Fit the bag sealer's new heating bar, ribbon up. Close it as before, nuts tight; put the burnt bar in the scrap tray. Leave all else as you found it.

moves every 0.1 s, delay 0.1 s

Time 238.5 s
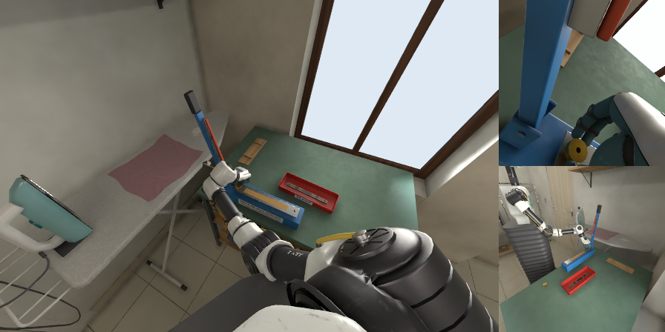C546 R482671389500600500546500589025t515526625i523567625m507566625r490543556l478542551e504622294 E467546

R500498498500447500500i500501500m500503500r500499502l500499501
R500498499500445500500r500498504l501498505
R499498500500446501500i500501500r500499503l500499503
R499498499500446501500r500499506l501498506
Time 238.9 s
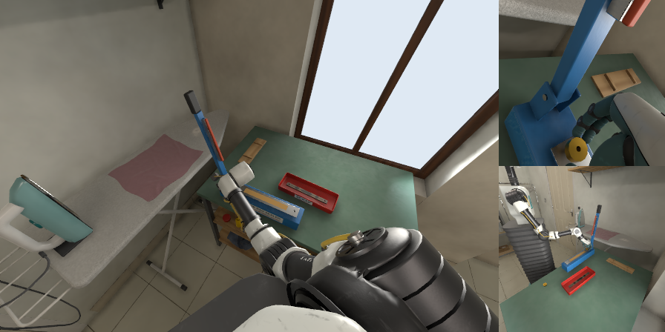C546 R482671389501600500479500598030t515524625i524569625m507570625r490541559l478540554e516626291 E467546

R499498499500446501500
R499498499500446500500r500499505
R500497499500445501500l500500502
R500498499499445501500r500500502
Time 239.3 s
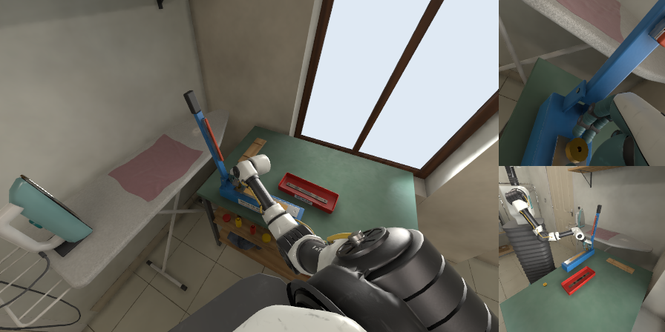C546 R482671389501600500420501561031t515524625i524570625m507570625r490540564l479539558e527624299 E467546

R500498499499446501500l500500501
R499497499499448501500
R499497499500455500500
R499497499500464500500
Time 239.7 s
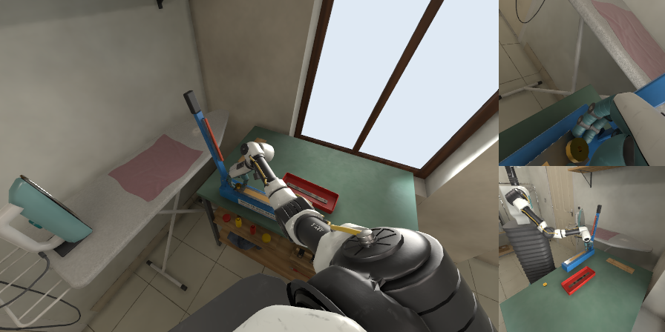C546 R482671388500600500400500496031t515524625i524570625m507570625r490541566l479539559e526614314 E467546

R499497498500478500500
hold
R501498497500498500500
R501498498
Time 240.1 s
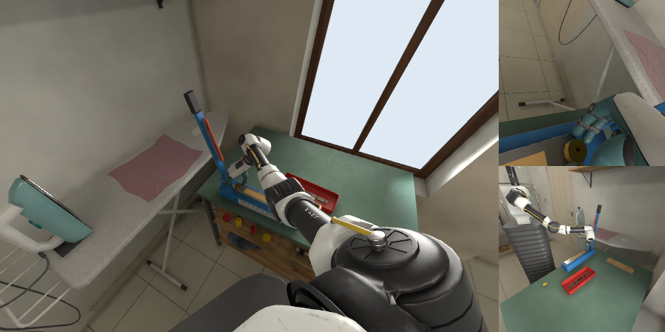C546 R482671388500600500405500470031t515524625i524570625m507570625r490541566l479539559e519603323 E467546

hold
hold
Rt500506500i500495500m500495500
hold
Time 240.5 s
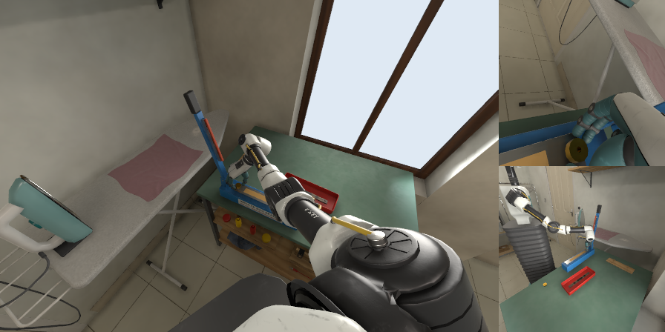C546 R482671388500600500405500470031t515524625i524570625m507570625r490541566l479539559e519603324 E467546

Rm500495500
Rt500505500i500495500m500495500
Rt500502499i500499499m500499499
Rt501509498i499496499m500496499r500500499l500500499
Rt501515495i499494498m499494497r500500497l501500497
R500498498t502518495i499492498m499492497
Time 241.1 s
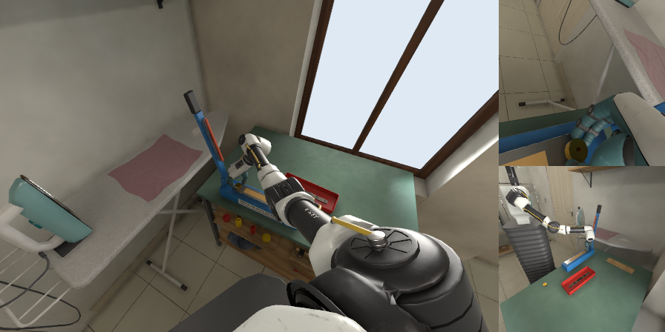C546 R482671388500600500405500470021t515529625i524565625m507565625r490541565l479539559e519603324 E467546

R500498498500503500500i499491498m499492497r500500497
R499498498500510500500r500500497l501500497
R499498498500520500500
R500498498500533500500r500500497
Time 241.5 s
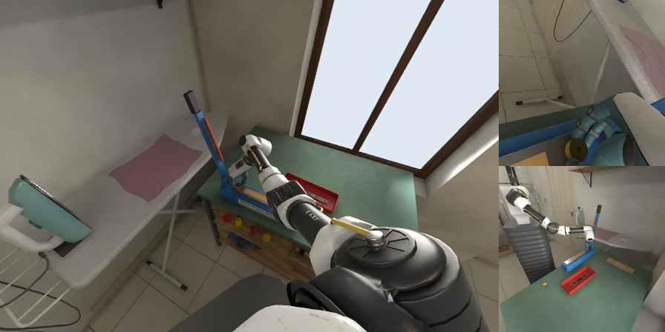C546 R482671388500600500402500478019t515530624i524564625m506563625r491540561l479539555e520605322 E467546

R500498498500542500500r500500497l500500498
R500498498500548500500
R499498498501548500500
R499498498501548500500i498491497r499501498l500501499
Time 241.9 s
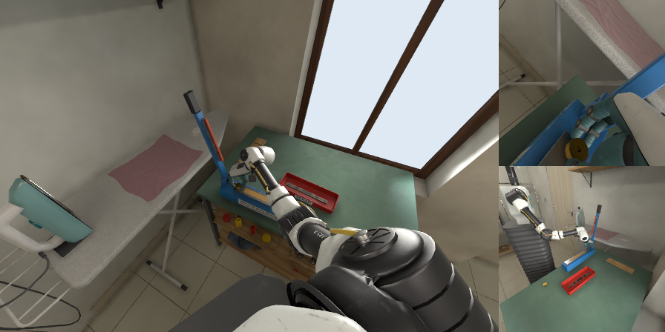C546 R482671388500600499405500532019t514530624i524565626m506564625r491540558l479539553e528617310 E467546

R499498499500548500500
R499498499500549500500
R499498499500548499500r500501499l500501499
R499498499501548499500
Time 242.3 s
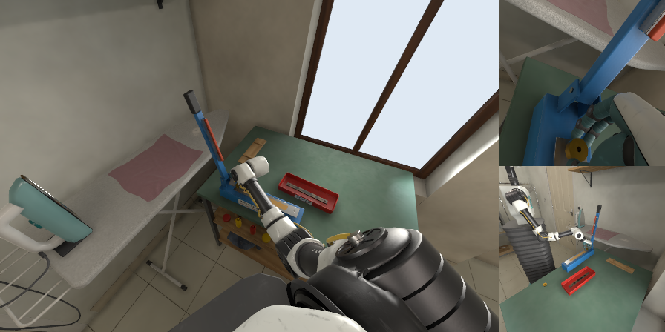C546 R482671388499600499442500581019t514530624i524565625m506564625r490541557l479540552e526625297 E467546

R500498499500548499500
R500498499500548499500r500501499l500501499
R500498499500549499500
R499498499500548499500
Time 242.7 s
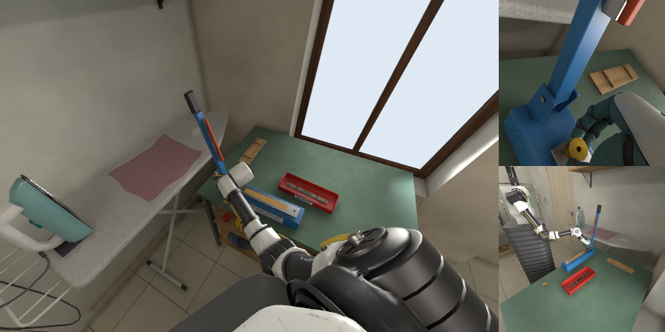C546 R482671388499600499500501600019t515530624i524565625m506564625r490542556l478541551e515626290 E467546

R500498499500546499500
R500498499500541499500
R500497499501531499500
R500497499501517500500
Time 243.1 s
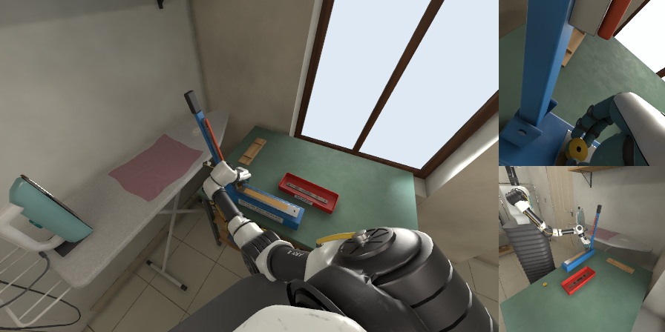C546 R482671388500600500555500584019t515530624i524565625m506563625r490542556l478542551e504622294 E467546

R500497499500506500500
hold
hold
R500498499500498500500t502514496i499492498m500495498
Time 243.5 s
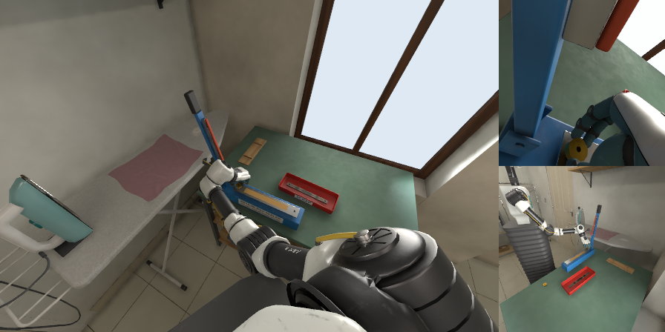C546 R482671388500600500562500578019t515530624i524565625m506563625r490542556l478542551e502620296 E467546

R500498499500495500500t501505498i500497499m500498499
R500498499500487500500t500499500i500501500m500501500
R500498499500478500500t500497500i500503500m500503500
R500498499500465500500t499496500i500505500m500505500
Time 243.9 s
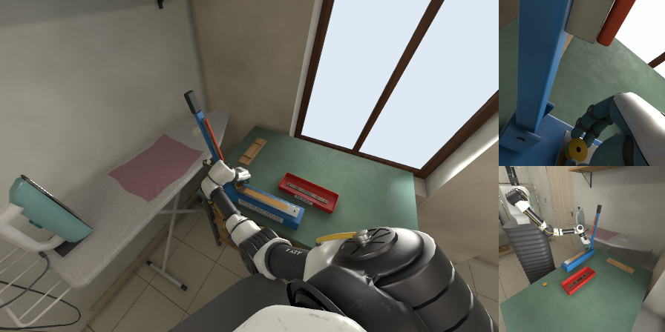C546 R482671389500600500554500584022t515528624i524566625m505564625r490542556l478542551e503621295 E467546

R500498499500454500500
R500498499501446500500i500502500m500503500
R500498499501444501500t500498500r500499502l500499501
R500499498500445501500r500499504l500499504
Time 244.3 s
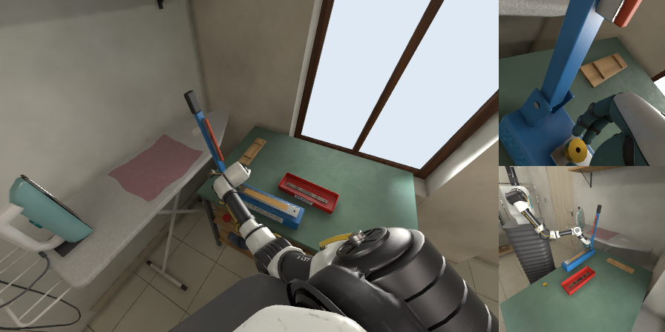C546 R482671389501600500497500600029t514525624i524570625m505569625r490542556l478542551e512625291 E467546

R500498498500446501500m501501500l501498506
R499498499500446501500r500499507l500500504
R499498499500446500500r500499505l500500502
R499498499499445500500r500499505l500500502
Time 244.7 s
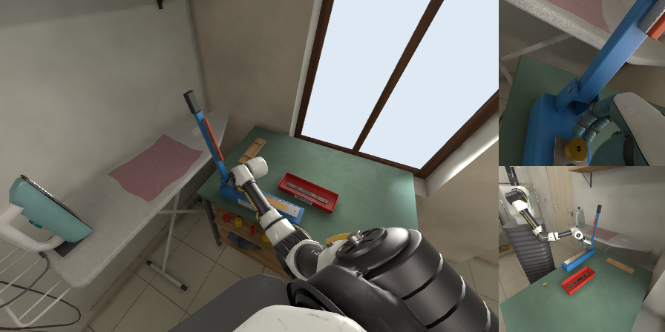C546 R482671389500600500432500574031t515523624i524569625m506570625r490541562l478540556e525625296 E467546

R499498499499445501500
R499498499499446501500
R500498499499448501500l500500501
R500497499500455500500l500500501
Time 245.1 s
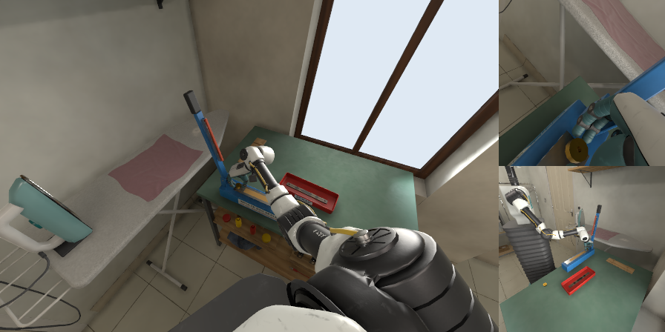C546 R481671388501600500401501512031t515523624i524569625m506570625r490540565l478540558e528617310 E467546

R499497498500464501500
R499497497500478500500l501499502
hold
R501498498500498500500
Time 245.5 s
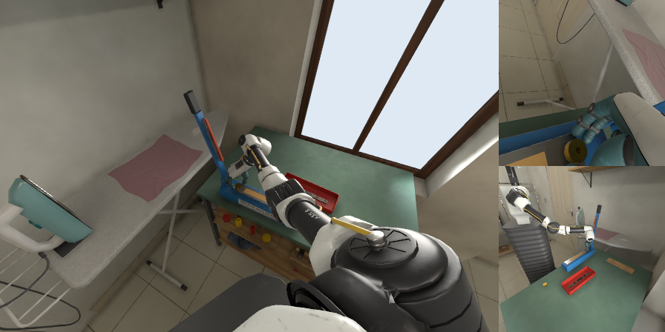C546 R482671388500600500404500471031t515523624i524569625m506570625r490540566l479539559e520604323 E467546

hold
hold
hold
Rt500505500i500495500m500495500
hold
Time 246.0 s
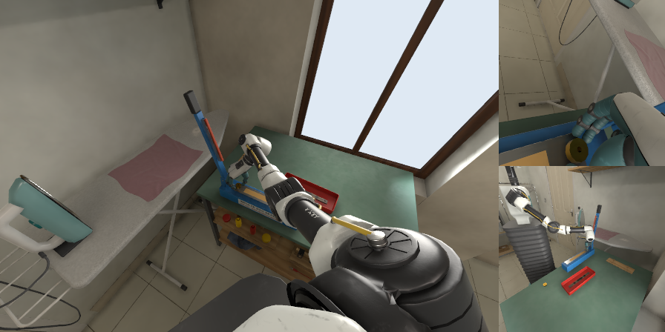C546 R482671388500600500405500470031t515523624i524569625m506570625r490540566l479539560e519603324 E467546

Rt500505500i500495500
Rt500505500i500495500m500495500
Rt501500500i500497500m499500500
Rt501506498i499497499m500497499l500500499
Rt501513496i499495498m500495497r500500497l500500497
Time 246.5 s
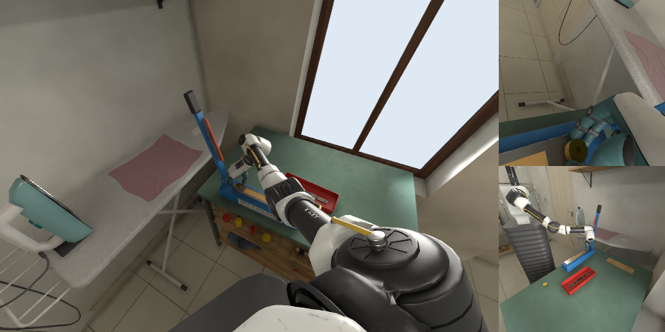C546 R482671388500600500405500470022t515527625i524564626m506565626r490540566l479539560e519603324 E467546

Rt502518495i498493498m500492497l501500497
R500498499500503500500i499493498r500500497
R500497498500510500500i499492497m499492497r500500497l501501497
R499498498500520499500t501516495
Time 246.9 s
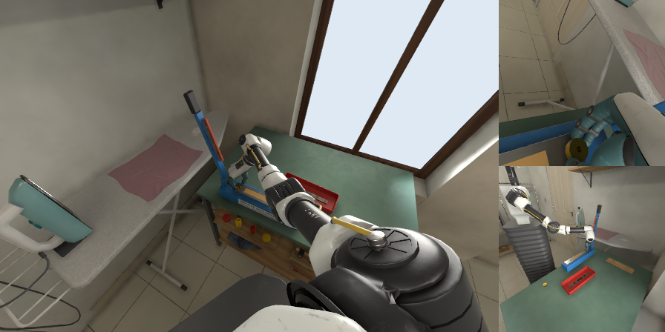C546 R482671388500600500404500472019t515530624i524564625m506565625r490540563l479539557e519604323 E467546

R499498498500533499500r500500497
R499498499500543500500i498492498r500500497l500500498
R500497498501548501500
R499497498501548500500r500501497l500500498
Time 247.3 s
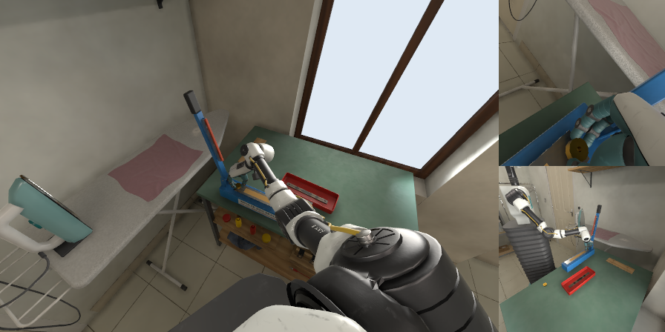C546 R482671388500600499401500516019t514530624i524564625m505564625r491540559l479540554e527614313 E467546

R499498499500548500500
R499498499500548500500
R499497499500548500500r499501499l500501499
R499497499501548500500
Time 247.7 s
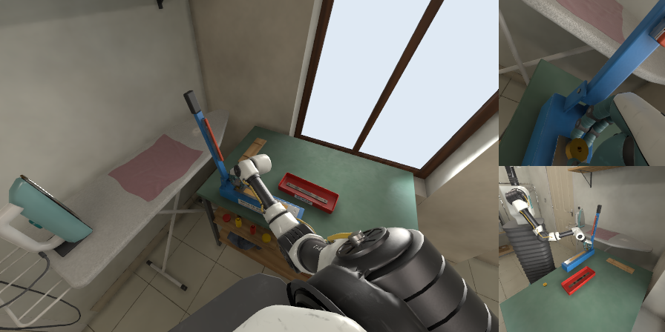C546 R482671388500600499430500571019t514530624i524564625m505564625r491541557l479540552e528624299 E467546

R500498500500548500500
R500498499500548499500i498491497r500502499l500501499
R500497499500548499500
R500497499500548499500
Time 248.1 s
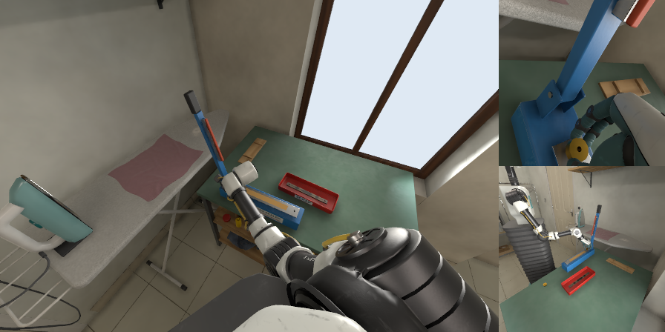C546 R482671388499600499485500599019t514530624i524564625m505564625r490542556l478541551e518627291 E467546

R500497500500548499500
R500497499500546499500
R500497499501541499500
R500497499501531499500
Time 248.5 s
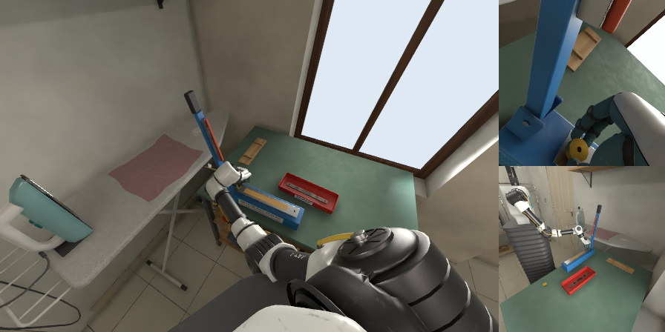C546 R482671388499600500544501590019t514530624i524564625m505564625r490543556l478542551e507623292 E467546

hold
R501497499500506500500
R501497499500501500500
hold
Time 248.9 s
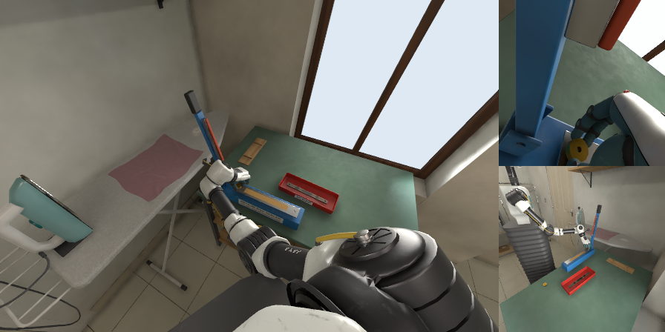C546 R482671388500600500562500578019t514530624i524564625m505564625r490543556l478542551e502620296 E467546

Rt502513497i499493498m501494498
R500497499500498500500t501505499i500497499m500498499
R500497499500495500500t500499500i500501500m500501500
R500498499500488500500t500497500i500503500m499503500
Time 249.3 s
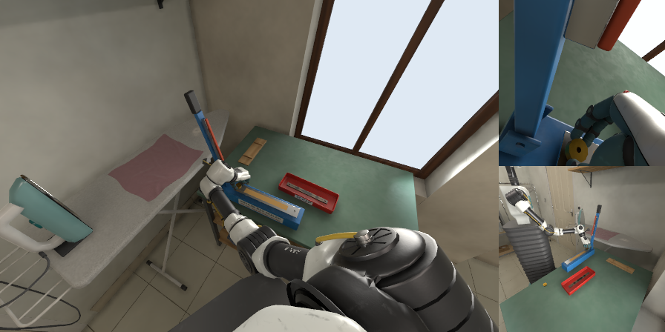C546 R482671388500600500561500579020t514529624i524564625m506564625r490543556l478542551e502620296 E467546

R500498499500480500500t500496500i499505500m500505500
R500498498500466500500i500504500m500504500
R500499498500454501500m500502500
R501499498500447501500i500501500r500499504l500499503
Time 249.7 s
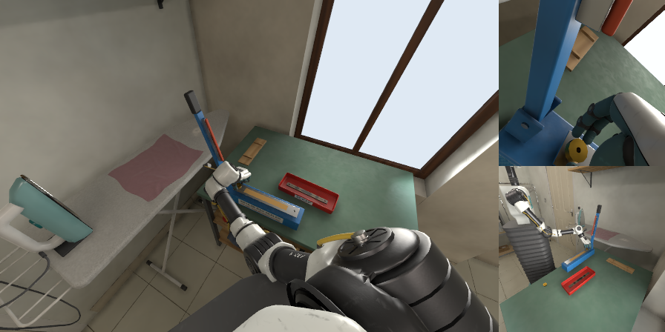C546 R482671389500600500533500594029t514525624i524568625m505569625r490543556l478542551e506623293 E467546

R500498499500446500500i500501500m501500500
R499498499501446500500m501501500r500498507l501498506
R499498499500446501500t501499500l500499504
R499498499500445501500r500500504l500500503
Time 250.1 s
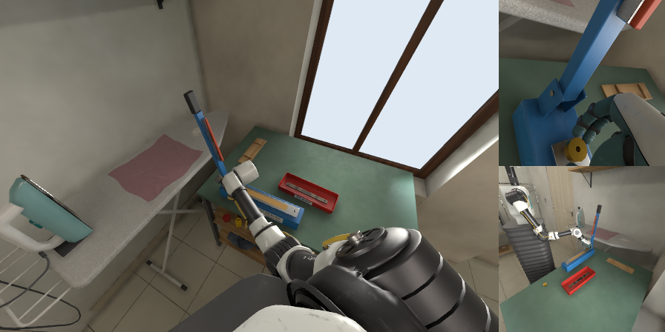C546 R482671389501600500464500593030t514524624i524569625m506569625r490541561l478540555e519626292 E467546

R499498499500446501500r500500502l500500502
R499498499500445501500r500500502
R500498499499445501500
R500497499499446501500r500500502l500500501
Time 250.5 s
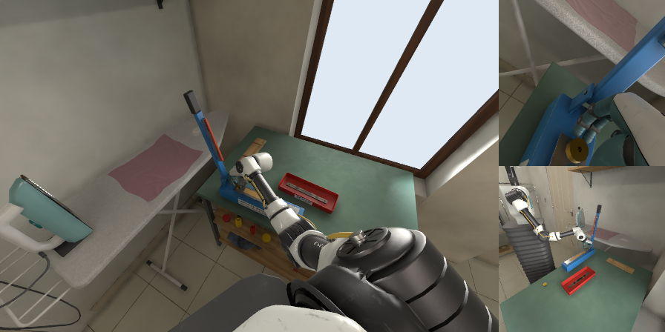C546 R482671389501600500411500547031t515524624i524570625m506570625r490541565l478540558e528622302 E467546

R499498499499448501500r500499501
R499498499500454500500
R499497499500463500500l501499501
R499497497500477500500
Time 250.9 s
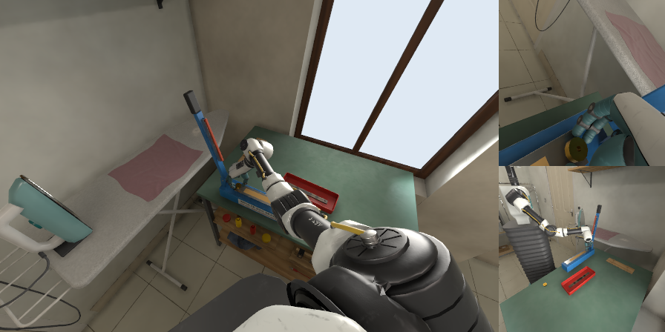C546 R482671389500600500401500484031t515524624i524570625m506570625r490540566l478540559e523610318 E467546

hold
hold
R501498498500500500500
hold
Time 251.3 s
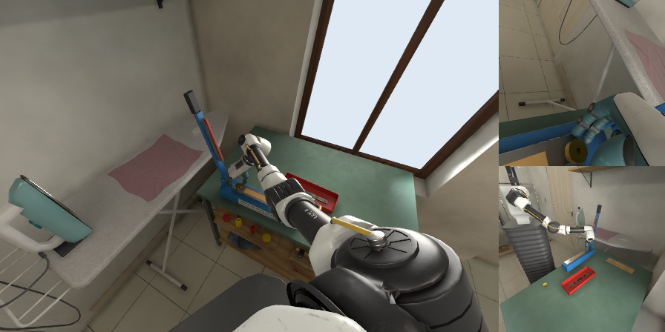C546 R482671388500600500405500470031t515524624i524570625m506570625r490540566l479539560e519604323 E467546

R500498499
hold
Rt500505500i500496500m500496500
hold
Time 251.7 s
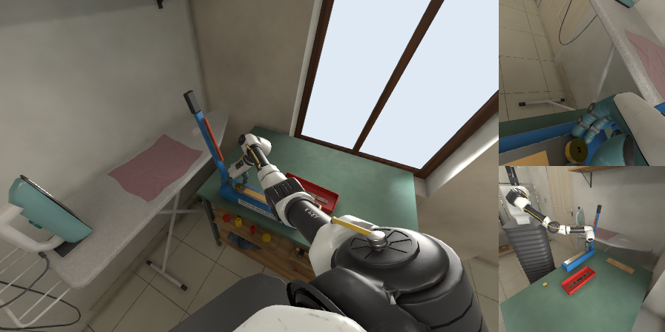C546 R482671388500600500405500470031t515524624i524569625m506570625r490540566l479539560e519603324 E467546

R499497499t500505500i500496500m500496500
Rt500501500i500495500m500496500
Rt500499500m500496500
Ri500495500m500495500
